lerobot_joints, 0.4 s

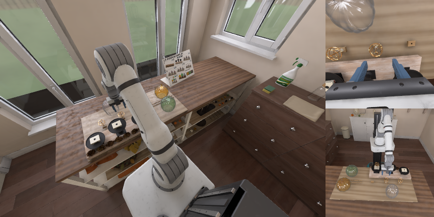R joints 0 38 99 0 44 8, 615 -5 158, -1 0 -100, -15 -99 1, 64. Torso joints 543. Base. Head -40 49. Camera -16 100 791, 50 -42 -76, -64 -77 0
{"j1.pos": 0.4, "j2.pos": 38.1, "j3.pos": 98.7, "j4.pos": -0.3, "j5.pos": 44.0, "j6.pos": 8.2, "grip.pos": 58, "t1.pos": 543.1, "forward.pos": 0.0, "left.pos": 0.0, "turn_left.pos": 0.0, "pan.pos": -40.0, "tilt.pos": 49.1}

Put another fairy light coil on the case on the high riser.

{"j1.pos": -0.4, "j2.pos": 43.3, "j3.pos": 95.7, "j4.pos": -0.1, "j5.pos": 41.4, "j6.pos": 8.9, "grip.pos": 58, "t1.pos": 543.2, "forward.pos": 0.0, "left.pos": 0.0, "turn_left.pos": 0.0, "pan.pos": -39.9, "tilt.pos": 49.1}
